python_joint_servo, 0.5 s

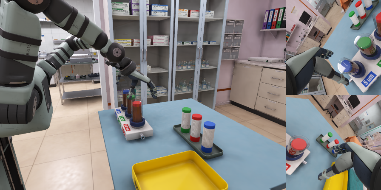R joints 166 12 28 119 36 -14 9, 484 -161 223, 0 0 -100, 98 -18 0, 81, tips 13 -10 103, 18 89 104, 4 89 106, -10 90 102. L joints 132 39 73 110 70 -2 -30, 512 147 211, 0 0 -100, -98 20 0, 81, tips 13 11 103, 17 -89 104, 3 -89 105, -11 -90 102. Torso joints 659. Base. Camera 239 -758 438, 37 88 -31, 92 -39 -1
right.servo_j([2.902, 0.211, 0.489, 2.082, 0.631, -0.246, 0.161])
right.gripper.move(0.081)
right.move_thumb(0.013, -0.010, 0.103)
right.move_index(0.018, 0.089, 0.104)
right.move_middle(0.004, 0.089, 0.106)
right.move_ring(-0.010, 0.090, 0.102)
left.servo_j([2.298, 0.684, 1.279, 1.912, 1.215, -0.033, -0.518])
left.gripper.move(0.081)
left.move_thumb(0.013, 0.011, 0.103)
left.move_index(0.017, -0.089, 0.104)
left.move_middle(0.003, -0.089, 0.105)
left.move_ring(-0.011, -0.090, 0.102)
torso.move(0.659)
base.move(0.000, 0.000, 0.000)

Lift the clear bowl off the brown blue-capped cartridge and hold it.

right.move_thumb(0.013, -0.010, 0.104)
right.move_middle(0.004, 0.090, 0.106)
right.move_ring(-0.010, 0.089, 0.102)
left.servo_j([2.228, 0.690, 1.237, 1.977, 1.155, 0.071, -0.478])
left.gripper.move(0.068)
left.move_thumb(0.012, 0.000, 0.105)
left.move_index(0.017, -0.078, 0.106)
left.move_middle(0.003, -0.077, 0.105)
left.move_ring(-0.010, -0.078, 0.102)
